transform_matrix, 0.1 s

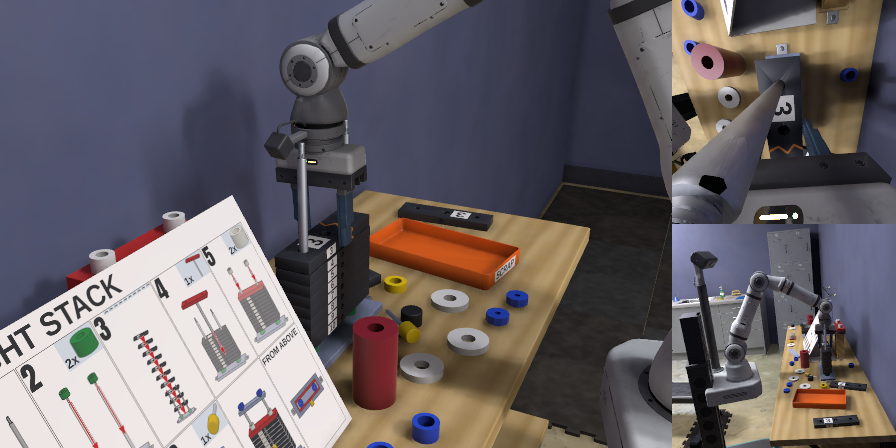R 550 -87 983, -5 1 -100, 96 -26 -5, 50. Camera 347 801 1378, 19 -90 -39, -98 -21 0
matrix: 0.260 0.965 -0.048 0.550 0.966 -0.259 0.009 -0.087 -0.003 -0.048 -0.999 0.983; gripper: 0.050

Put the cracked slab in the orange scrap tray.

matrix: 0.260 0.965 -0.044 0.549 0.966 -0.259 0.008 -0.087 -0.003 -0.045 -0.999 1.017; gripper: 0.040
